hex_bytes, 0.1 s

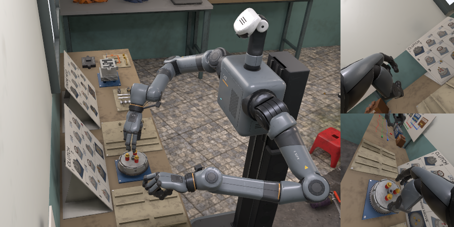R -114 1022 1298, 0 100 -1, -27 -1 -96, 69, tips 17 7 123, 28 92 125, 6 92 124, -13 40 67. L -35 956 936, -65 75 -4, 75 66 5, 13, tips 17 -26 108, 26 -67 110, 6 -44 75, -13 -40 67. Base. Camera 1154, 2 55 83, 100 -4 0

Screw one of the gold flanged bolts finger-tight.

7FD8078038028026E88888018447FE7FC7D78018007D6801800800800800800800800800800DCB800800800800800800800800800800800800800800800
